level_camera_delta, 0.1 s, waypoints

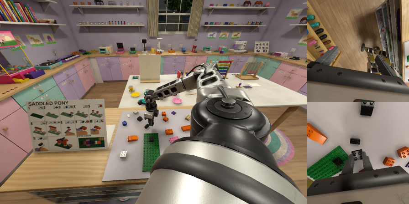R -14 519 480, 0 100 1, 32 -1 95, 24. L -473 183 -258, 0 100 0, 53 0 85, 110. Base. Head -58 36. Camera 590, 0 59 81, 100 0 0

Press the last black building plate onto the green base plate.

R502502381499474500476 L500500500 B500500500 E505500
